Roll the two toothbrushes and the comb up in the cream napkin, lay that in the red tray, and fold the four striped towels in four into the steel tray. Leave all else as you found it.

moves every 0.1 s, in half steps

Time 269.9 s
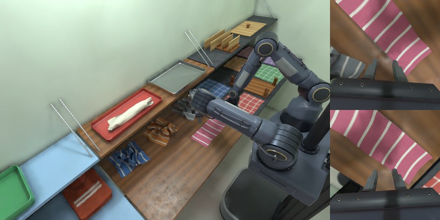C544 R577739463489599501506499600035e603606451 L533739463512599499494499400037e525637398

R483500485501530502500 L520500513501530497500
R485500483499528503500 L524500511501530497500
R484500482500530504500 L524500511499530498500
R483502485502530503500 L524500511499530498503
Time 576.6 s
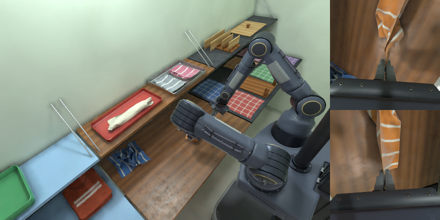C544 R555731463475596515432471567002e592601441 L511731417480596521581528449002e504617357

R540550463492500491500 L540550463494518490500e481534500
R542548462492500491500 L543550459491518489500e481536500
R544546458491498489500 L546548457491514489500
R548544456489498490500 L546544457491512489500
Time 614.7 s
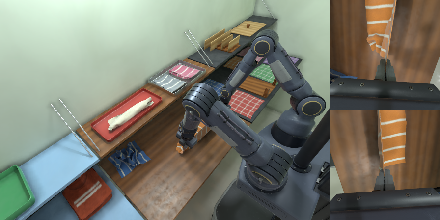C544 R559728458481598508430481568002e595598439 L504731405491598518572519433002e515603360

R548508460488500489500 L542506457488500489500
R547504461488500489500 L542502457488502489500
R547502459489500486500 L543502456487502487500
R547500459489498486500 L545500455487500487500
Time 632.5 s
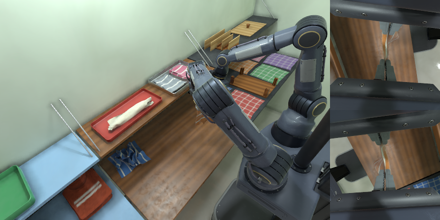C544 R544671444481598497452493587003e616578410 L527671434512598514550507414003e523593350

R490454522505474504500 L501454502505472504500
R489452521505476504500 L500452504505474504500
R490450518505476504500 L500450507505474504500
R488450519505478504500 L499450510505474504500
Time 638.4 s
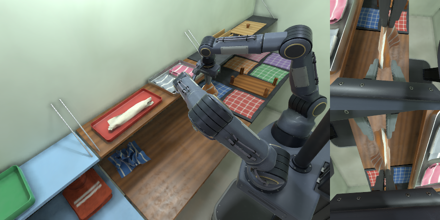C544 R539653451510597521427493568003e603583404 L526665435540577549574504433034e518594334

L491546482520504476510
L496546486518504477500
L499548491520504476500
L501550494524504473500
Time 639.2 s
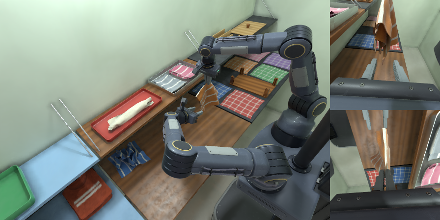C544 R539652451510597521427493568003e603583404 L525686433564538567572500431041e495628323

L508548502529500475500
L511552503529498475500
L511548503527498476500
L508530502518500484500
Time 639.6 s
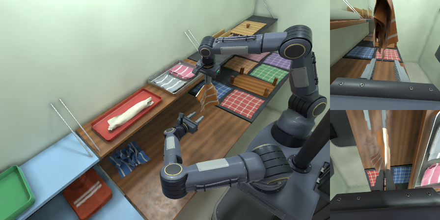C544 R539652451510597521427493568003e603583404 L526696433568512572573500431044e490655319

hold
L504498502500500500500
L503500501
hold
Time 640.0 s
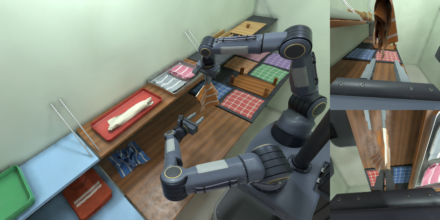C544 R539652451510597521427493568003e603583404 L526697433568510572573500431044e490659319

hold
L503498501
L503498501500500500497
L504498502504500495500
L503498505511500491500
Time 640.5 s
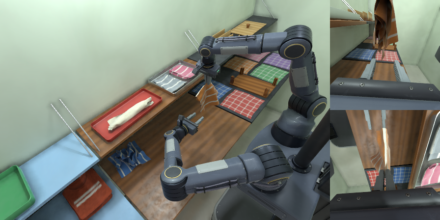C544 R539652451510597521427493568003e603583404 L526697433569509572573500431040e490660319

L504498510515500486497
L506498510517500485493
L510500513518500484500
L514498515518500484500
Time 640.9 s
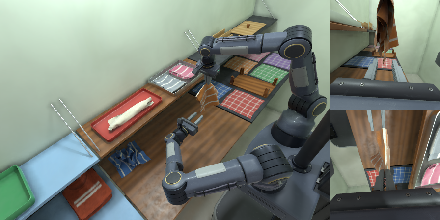C544 R539652451510597521427493568003e603583404 L527697435569494572572500431034e491672320

L517496520515500486500
L522492524511500488500
L529490531510500489500
L534488535511500491500
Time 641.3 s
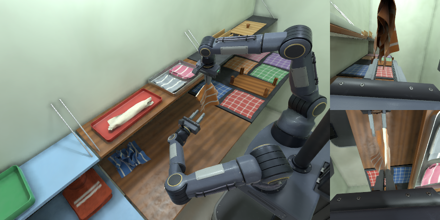C544 R539652451510597521427493568003e603583404 L531696440568481571572499431034e493682325

L530490529507500493500
L515494512
hold
hold
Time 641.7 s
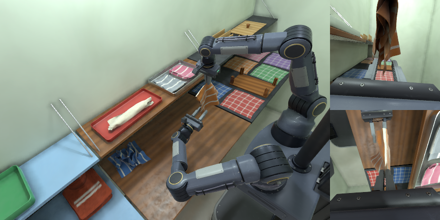C544 R539652451510597521427493568003e603583404 L534694444567476570572499431034e494685328

L503498501500500500493
hold
hold
hold
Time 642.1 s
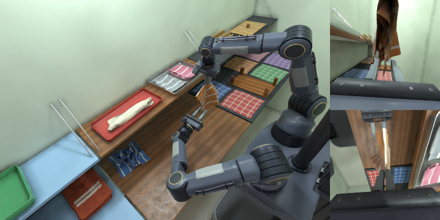C544 R539653451510597521427493568003e603583404 L534694444567476570572499431027e494685328

L503500498501500502493
hold
L503498501500500500493
L503498501
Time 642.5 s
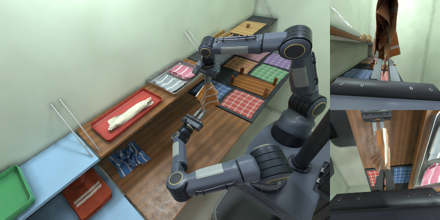C544 R539652451510597521427493568003e603583404 L534694444567476570572500431014e494685328

L503498501500500500494
hold
L503498501500500500497
hold
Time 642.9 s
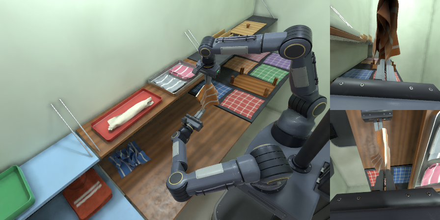C544 R539652451510597521427493568003e603583404 L534694444567476570572500431002e494686328

hold
hold
L502500499500500500497
hold
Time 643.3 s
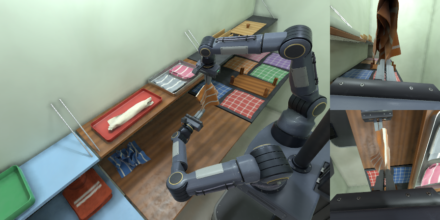C544 R539652451510597521427493568003e603583404 L534694444567476570572500431002e494686328

hold
L504498500
hold
hold
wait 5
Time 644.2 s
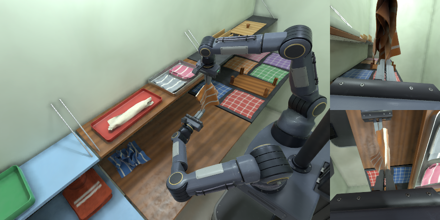C544 R539652451510597521427493568003e603583404 L534694444567476570572499431002e494686328

R504500500498500501500 L493492488490500511500
R504502500496500500500 L483486477478500521500
R504502500494500501500 L478482472472500527500
R502504499494500501500 L480482472472500527500
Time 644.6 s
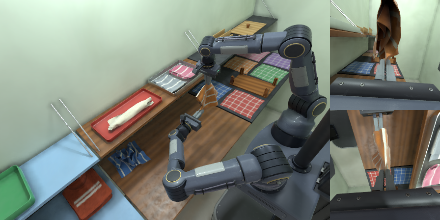C544 R539653450510598518427495568003e603583405 L531692440569492572573500431002e490672324

R502506499492500503500 L480480472474500526500
R503506498492500503500 L480478472474500526500
R504508500494500501500 L481478474474500526500
R503508498494500501500 L482476476474502526500
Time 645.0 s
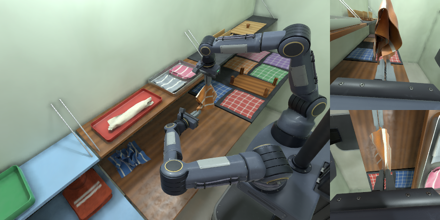C544 R539654450509599514427497568003e603583407 L527689435568516572573500431002e490648320

R503510498494500501500 L481476474472502527500
R503510498494500501500 L484474475471500525500
R503510498494500501500 L484474475471500525500
R502510496492500503500 L485474476474500526500
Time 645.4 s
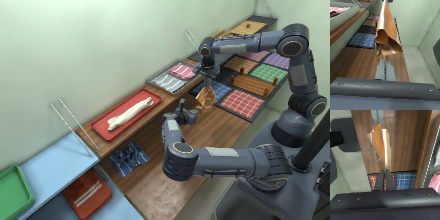C544 R539657450508599509427499569003e603583409 L522684429562544565573500431002e497624321

R502510496490500506500 L485474476474500526500
R502512496490500511500 L486472478473500524500
R499512494489500512500 L486468478473500524500
R499514491489500512500 L486468478474502526500
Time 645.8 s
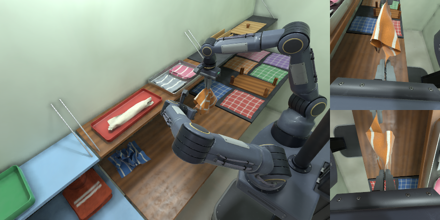C544 R539660449502600502427500569003e605583411 L519678425552566555573500431002e506607324

R496516490489500512500 L485468476474502526500
R495520489487500513500 L485464476474500526500
R494520487486500511500 L488464477473500524500
R495522484486500511500 L489462479473500524500
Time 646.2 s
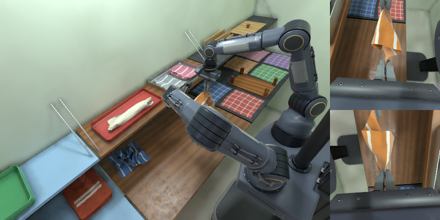C544 R537664447494600493428500569003e607582414 L515671420538583540572500431002e516595326

R494522483489500512500 L489462479474500526500
R491524482489500512500 L489460479474500526500
R492524479489500512500 L491458478474500526500
R490526480487500513500e496504509 L489458479473500524500
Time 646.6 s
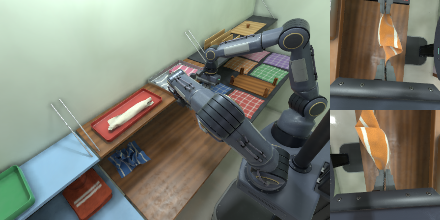C544 R535669443486598485428500569003e608582417 L512663415523594524572500431002e524589329

R490526480487500513500 L490456480473500524500
R491526482489500512500 L491458482474500523500
R496516486 L495472489485500517500
R501504494
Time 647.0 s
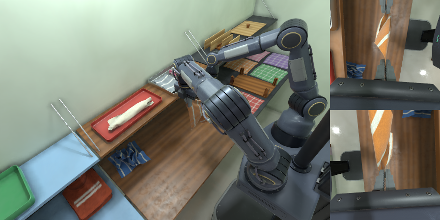C544 R533674440478595478428500569003e607583419 L510655412507599508573500431002e528587333

L502498496498500501500
hold
hold
R503500501500500500533
